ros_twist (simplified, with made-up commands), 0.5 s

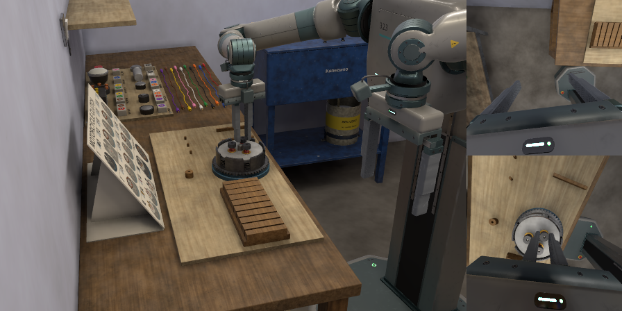R 449 -256 907, 0 0 -100, -100 -1 0, 23. L 455 391 1080, 0 0 -100, 0 -100 0, 128. Base. Camera 1021 976 1552, -36 -81 -46, -91 41 -2

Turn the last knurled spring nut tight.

right_twist: {linear: {x: 0.000, y: 0.000, z: 0.000}, angular: {x: 0.00, y: 0.00, z: -0.01}}
right_gripper: {position: 0.000}
left_twist: {linear: {x: 0.000, y: 0.000, z: 0.000}, angular: {x: 0.00, y: 0.00, z: 0.00}}
left_gripper: {position: 0.128}
cmd_vel: {linear: {x: 0.000, y: 0.000}, angular: {z: 0.000}}
